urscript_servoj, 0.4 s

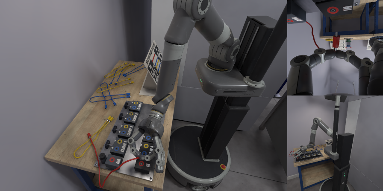R joints -37 46 2 124 -14 -64 -64, 479 485 141, 35 82 -44, -91 42 6, 0, tips 0 -11 160, 30 94 176, 0 10 162, -30 94 176. Torso joints 867. Base. Camera 430 793 747, 6 -76 -65, -100 -6 -2
servoj([-0.6486, 0.7997, 0.0283, 2.1693, -0.2387, -1.1150, -1.1248])
rq_move(255)
set_thumb([0.000, -0.011, 0.160])
set_index([0.030, 0.094, 0.176])
set_middle([0.000, 0.010, 0.162])
set_ring([-0.030, 0.094, 0.176])
set_torso([0.867])
set_base([0.000, 0.000, 0.0000])

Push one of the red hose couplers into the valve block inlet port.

servoj([-0.6535, 0.8739, 0.0232, 2.1093, -0.2189, -1.1072, -1.1382])
set_thumb([0.000, 0.007, 0.146])
set_index([0.030, 0.095, 0.176])
set_middle([0.000, -0.019, 0.140])
set_ring([-0.030, 0.095, 0.176])
set_base([0.000, 0.000, 0.0005])
